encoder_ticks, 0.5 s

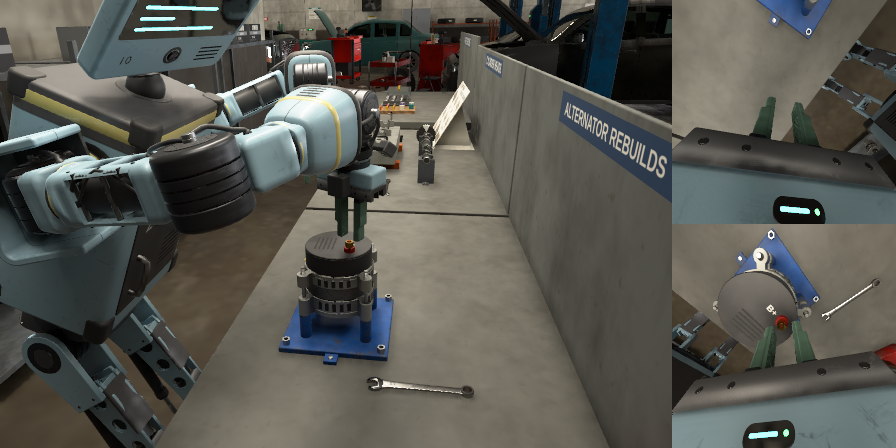R joints 126 29 -90 97 103 -94 9, 491 -105 1061, -2 3 -100, 86 -50 -3, 24. L joints 136 44 -92 123 110 -88 5, 386 151 1080, 2 -7 -100, -96 -26 0, 24. Torso joints 435. Base. Camera 569 -884 1397, -12 92 -38, 99 12 -2
3481,2373,1029,3148,3221,982,2151,24,3591,2549,996,3451,3299,1048,2100,24,435,0,0,2048

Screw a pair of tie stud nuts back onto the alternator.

3438,2423,1072,2980,3215,958,1464,24,3539,2360,905,3495,3096,1237,2621,24,436,0,0,2048
